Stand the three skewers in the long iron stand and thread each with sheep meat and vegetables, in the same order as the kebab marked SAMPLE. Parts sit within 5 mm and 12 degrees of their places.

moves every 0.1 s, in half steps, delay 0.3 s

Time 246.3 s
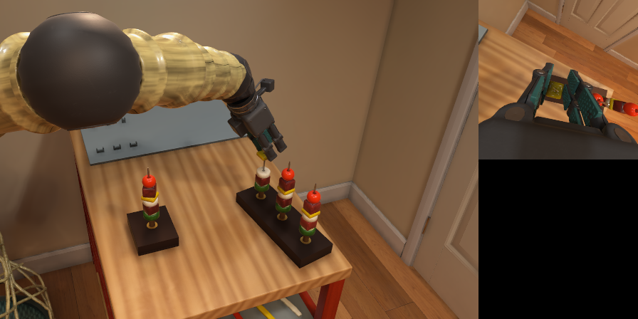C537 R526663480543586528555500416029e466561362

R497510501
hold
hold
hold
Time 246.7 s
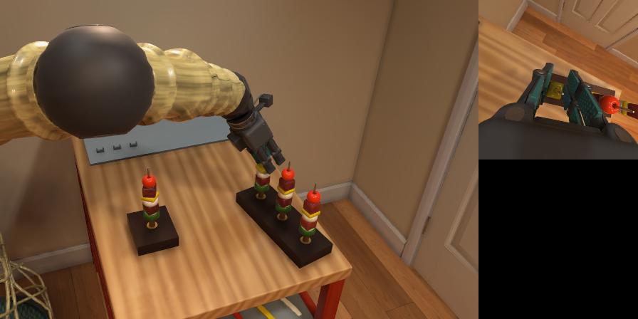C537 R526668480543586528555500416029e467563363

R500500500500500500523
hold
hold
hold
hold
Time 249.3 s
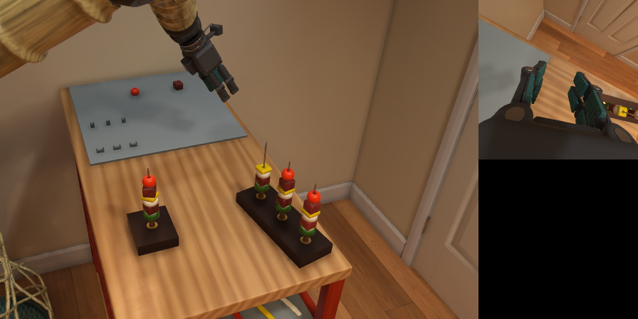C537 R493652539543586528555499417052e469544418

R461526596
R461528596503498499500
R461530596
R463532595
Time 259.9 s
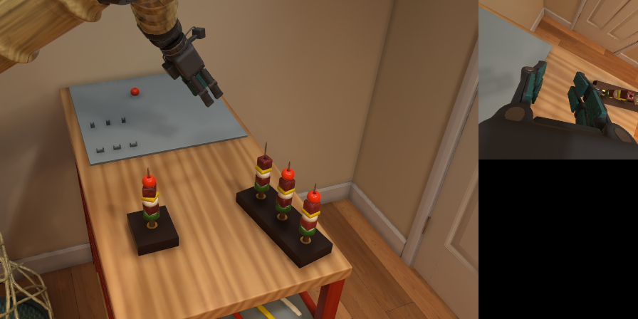C537 R482651530544585528555499416052e466541408

R439524585
R439528585
R439528585
R439530585
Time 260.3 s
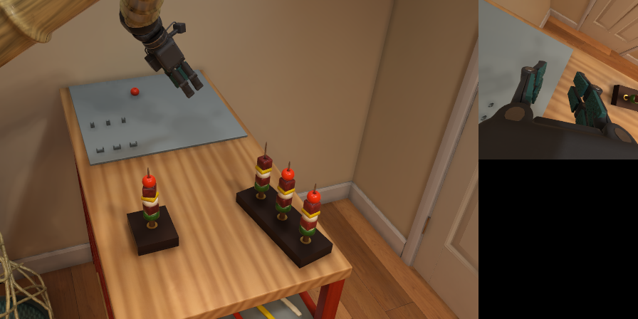C537 R469657549544585528555499416052e466541431

R441530586
R442530584
R440532584
R440534584
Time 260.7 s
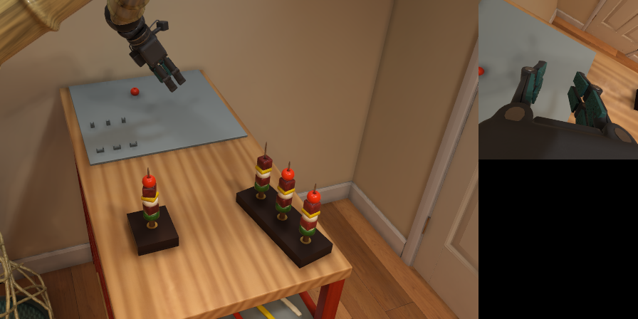C537 R456663567544586528555499416052e462545453

R442536584
R442536584500500500500
R443540582
R443542581
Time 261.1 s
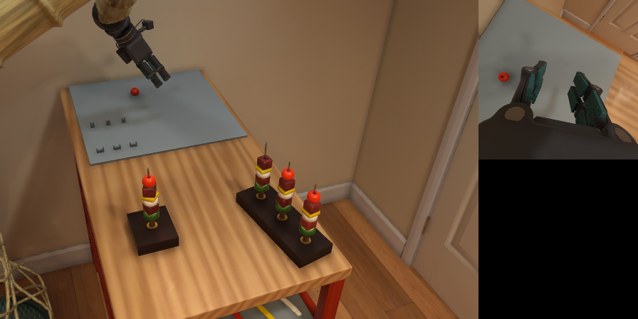C537 R443671585544586528555499416052e456552474

R448542574
R454540565
R468534547
R481524527
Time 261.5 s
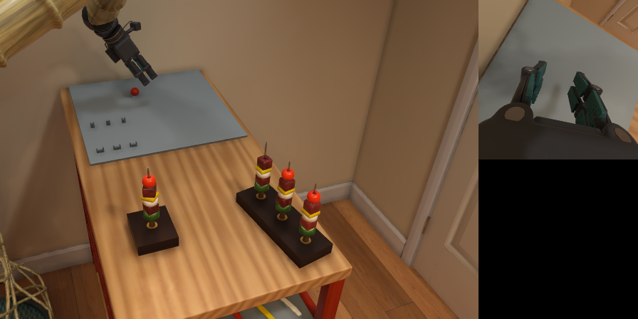C537 R432679600543586527555499416052e448562493

R494510510
hold
R501500498
hold
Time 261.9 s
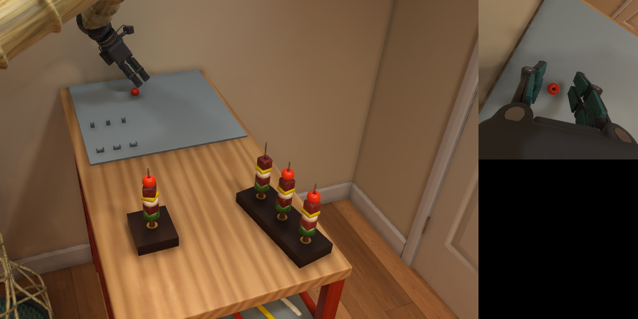C537 R427684607544586528555499416052e444568500

hold
hold
hold
R503500499
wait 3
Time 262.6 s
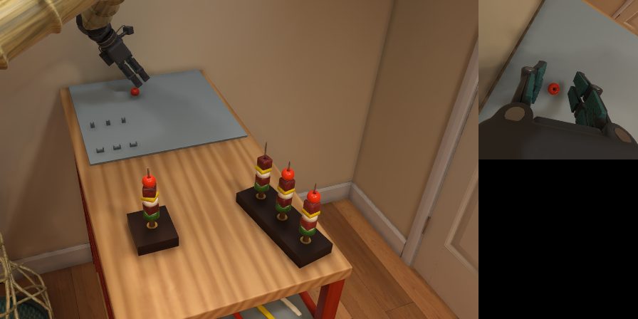C537 R427684607543586528555499416052e445568500

R500512500
R500528500
R500536500e513538505
R498534499e527554498
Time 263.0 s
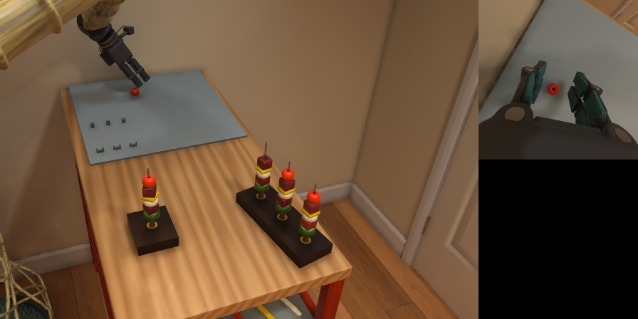C537 R428685607544586528555499416052e445568500

R500526500e521540496
R501516498e508522501
R497506501e502506501
hold
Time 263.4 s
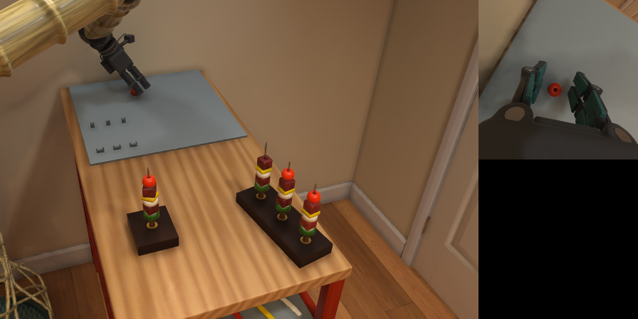C537 R428692607543586528555500416052e448577500

R500500500
R501500498500500500472
hold
R500500500
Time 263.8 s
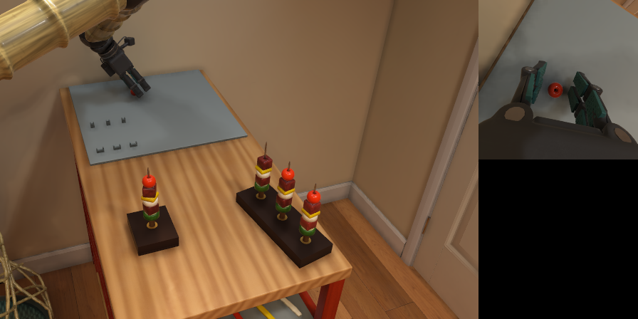C537 R428693607543586528555500416052e449578501

hold
hold
hold
R500500500500500500496
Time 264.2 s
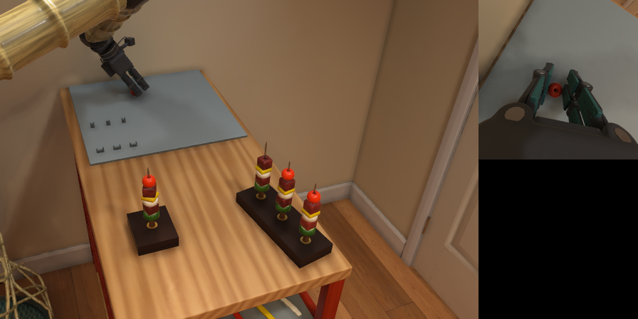C537 R428693607543586528555500416027e449578501

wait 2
R501480498
R506460491
R524446469
R543442442
R558444426
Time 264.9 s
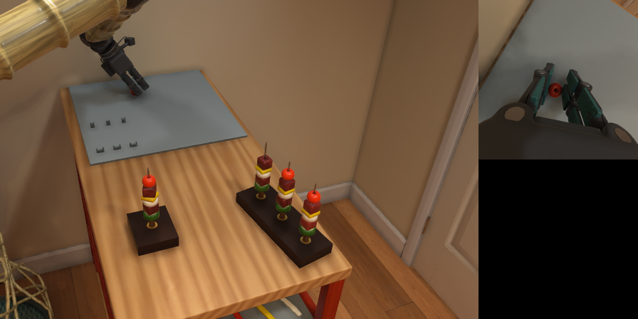C537 R428690607544586528555500416026e449575499

R560450421
R561456419
R563460420
R564462418
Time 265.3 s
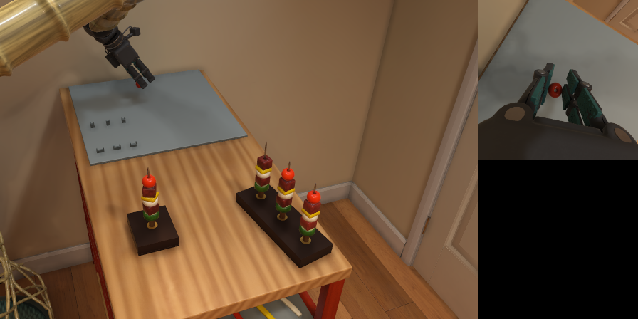C537 R438679594543585529555500417026e458565483

R564464416
R564466416
R564468416
R564468416
